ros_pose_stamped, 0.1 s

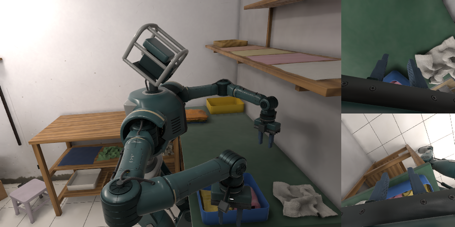R 341 -348 165, 0 1 -100, -100 3 0, 40. L 532 141 169, 1 -2 -100, 72 -69 2, 41. Base. Camera 305 -864 723, -22 91 -36, 98 21 -7
right_pose: {position: {x: 0.3413, y: -0.3480, z: 0.1655}, orientation: {x: -0.697, y: 0.717, z: 0.004, w: 0.003}}
right_gripper: {position: 0.0405}
left_pose: {position: {x: 0.5316, y: 0.1410, z: 0.1689}, orientation: {x: 0.920, y: 0.392, z: 0.000, w: 0.010}}
left_gripper: {position: 0.0414}
base: {forward: 0.0000, left: 0.0000, turn_left: 0.000}

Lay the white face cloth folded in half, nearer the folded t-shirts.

right_pose: {position: {x: 0.3707, y: -0.3223, z: 0.1624}, orientation: {x: -0.716, y: 0.698, z: 0.004, w: 0.008}}
left_pose: {position: {x: 0.5375, y: 0.1273, z: 0.1590}, orientation: {x: 0.903, y: 0.428, z: -0.001, w: 0.019}}
